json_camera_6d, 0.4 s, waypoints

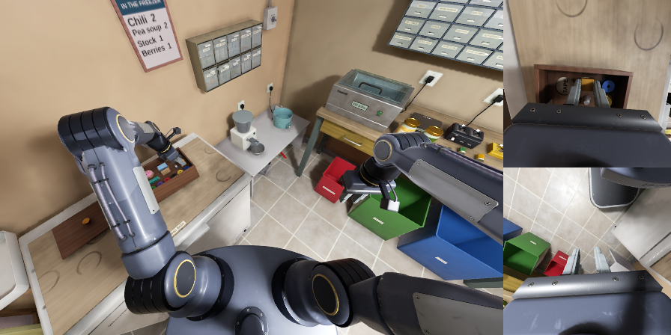R 301 97 519, 0 60 80, -100 -3 2, 27. L -345 -31 821, 20 44 87, 67 59 -45, 23. Base. Head 2 53. Camera 737, 0 -60 -80
{"right": {"position": [0.301, 0.097, 0.519], "rotation": [-0.037, 0.801, -0.598, -0.999, -0.030, 0.021], "gripper": 0.027}, "left": {"position": [-0.345, -0.031, 0.821], "rotation": [0.715, -0.675, 0.181, 0.670, 0.589, -0.451], "gripper": 0.023}, "base": [0.000, 0.000, 0.000], "head": [0.036, 0.926]}

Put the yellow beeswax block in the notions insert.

{"right": {"position": [0.301, 0.097, 0.519], "rotation": [-0.037, 0.801, -0.598, -0.999, -0.030, 0.021], "gripper": 0.027}, "left": {"position": [-0.345, -0.028, 0.825], "rotation": [0.716, -0.675, 0.182, 0.670, 0.590, -0.451], "gripper": 0.020}, "base": [0.000, 0.000, -0.001], "head": [0.036, 0.926]}
